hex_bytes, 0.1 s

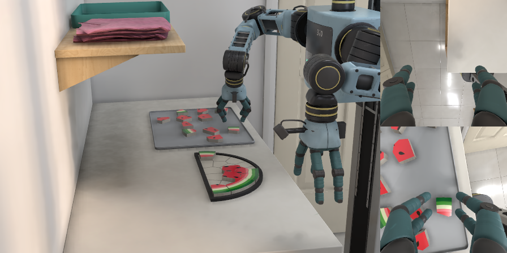R 140 542 1727, 1 94 33, 100 0 -4, 45, tips 19 -31 131, 19 30 131, -19 31 131, -19 -31 131. L 244 439 946, 0 100 0, -12 0 99, 112, tips 19 66 131, 19 -66 131, -19 -66 131, -19 66 131. Base. Camera 602, -1 32 95, 100 2 0

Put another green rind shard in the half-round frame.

7F580481680080080097A800800800800800800800800800800800800800800800800800800000800800800800800800800800800800800800800800800
